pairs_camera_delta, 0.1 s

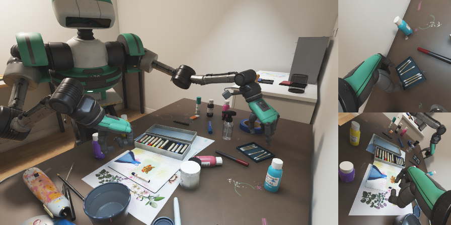R -150 114 554, 1 93 38, 78 -24 58, 10, tips 18 29 106, 17 65 107, 6 43 74, -10 41 66, -22 39 60. L 335 87 687, 14 83 53, -44 -43 79, 33, tips 17 -17 123, 15 -87 128, 6 -44 75, -10 -41 66, -22 -39 60. Base. Camera 406, 0 -93 -37

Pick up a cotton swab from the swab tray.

R: position x=+0 y=+0 z=+0 grip=+1 thumb thumb_x=+0 thumb_y=+0 thumb_z=+0 index index_x=+0 index_y=+0 index_z=+0 middle middle_x=+0 middle_y=+0 middle_z=+0 ring ring_x=+0 ring_y=+0 ring_z=+0 little little_x=+0 little_y=+0 little_z=+0 | L: position x=+0 y=+0 z=+0 grip=+36 thumb thumb_x=-2 thumb_y=+28 thumb_z=+0 index index_x=+0 index_y=-19 index_z=-4 middle middle_x=+0 middle_y=+0 middle_z=-1 ring ring_x=+0 ring_y=+0 ring_z=+1 little little_x=+1 little_y=+0 little_z=+0 | base forward=+0 left=+0 turn_left=+0.0
